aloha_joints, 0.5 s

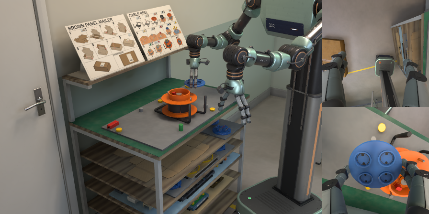R joints -5 38 113 39 -103 -32, 388 -374 173, 0 0 -100, 68 73 0, 112, tips 0 -66 146, 12 63 147, -12 63 147. L joints 53 0 54 0 -107 90, 656 236 269, 0 0 -100, 0 -100 0, 126, tips 0 75 145, 12 -74 147, -12 -74 147. Torso joints 903. Base. Camera 1536 1170 853, -47 -79 -40, -85 52 -4
[0.920, -0.002, 0.945, -0.003, -1.864, 1.572, 1.00, 0.000, 0.075, 0.145, 0.012, -0.074, 0.147, -0.012, -0.074, 0.147, -0.086, 0.656, 1.980, 0.679, -1.805, -0.564, 0.89, 0.000, -0.066, 0.146, 0.012, 0.063, 0.147, -0.012, 0.063, 0.147, 0.903, 0.000, 0.000, 0.000]

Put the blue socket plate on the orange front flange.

[0.914, -0.002, 0.959, -0.003, -1.871, 1.572, 1.00, 0.000, 0.075, 0.145, 0.012, -0.074, 0.147, -0.012, -0.074, 0.147, 0.308, 0.349, 1.602, 0.350, -1.904, -0.297, 0.77, 0.000, -0.035, 0.148, 0.012, 0.039, 0.149, -0.012, 0.039, 0.149, 0.903, 0.000, 0.000, 0.000]
